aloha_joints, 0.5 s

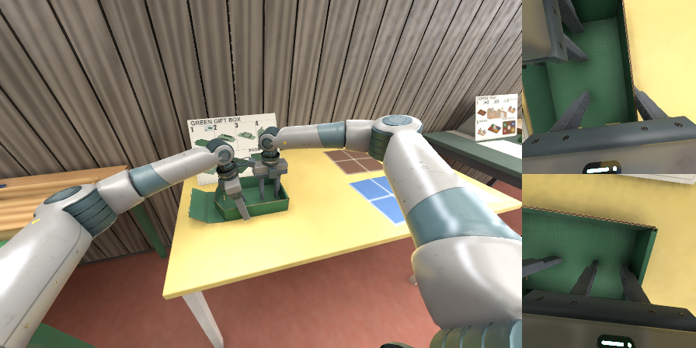R joints 99 37 -107 91 -83 79 -123, 656 -226 15, 0 0 -100, -7 -100 0, 50. L joints 82 8 -81 82 86 -84 -20, 617 -108 17, -2 -23 -97, -100 6 1, 88. Torso joints 555. Base. Head -17 35. Camera 135 -27 518, 78 -24 -58, -30 -95 0
[1.433, 0.134, -1.420, 1.436, 1.503, -1.464, -0.351, 0.69, 1.726, 0.638, -1.863, 1.594, -1.453, 1.370, -2.146, 0.39, 0.555, 0.000, 0.000, 0.000, -0.304, 0.612]

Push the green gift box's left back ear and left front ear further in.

[1.497, 0.131, -1.369, 1.414, 1.585, -1.555, -0.354, 0.71, 1.716, 0.635, -1.871, 1.593, -1.460, 1.364, -2.143, 0.39, 0.554, 0.000, 0.000, 0.000, -0.304, 0.612]
